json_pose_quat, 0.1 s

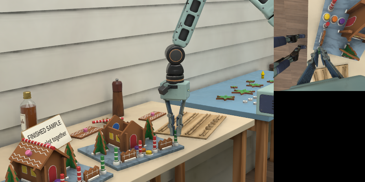R 411 145 69, 0 0 -100, 95 31 0, 10. Base. Camera -417 1389 549, 61 -76 -22, -78 -62 -3
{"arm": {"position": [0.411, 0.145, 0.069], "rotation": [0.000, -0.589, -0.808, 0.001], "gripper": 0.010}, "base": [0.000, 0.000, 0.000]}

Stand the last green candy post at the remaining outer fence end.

{"arm": {"gripper": 0.021}}
